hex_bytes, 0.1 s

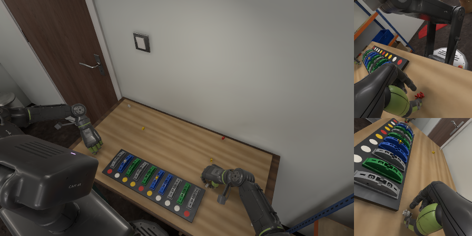R 131 845 360, -4 100 4, -76 -5 65, 9, tips 15 30 124, 15 64 126, 7 44 74, -10 40 66, -21 39 60. L -439 845 536, 2 100 -5, -55 5 83, 9, tips 15 -30 125, 15 -64 126, 6 -43 74, -10 -40 66, -21 -39 59. Base. Camera 883, -1 74 67, 100 1 0

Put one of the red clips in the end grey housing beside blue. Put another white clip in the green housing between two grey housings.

7FF7FE819800800800F9D8008008008017F28018008008008008008008008008007FD804819800800800FF7800800800800800800800800800800800800800800800800800800
